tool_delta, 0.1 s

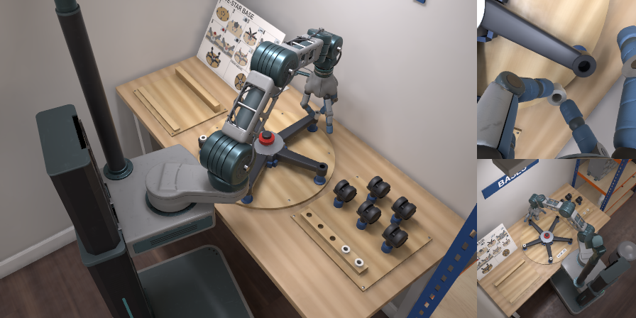R 256 1001 1162, 0 100 0, 96 0 29, 18, tips 0 -18 157, 97 0 156, 0 20 157, -98 0 156. Base. Camera 1130, -1 73 68, 100 1 0

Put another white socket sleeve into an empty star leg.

R536511506499500500485t500507497i500500500m500488495r501500500
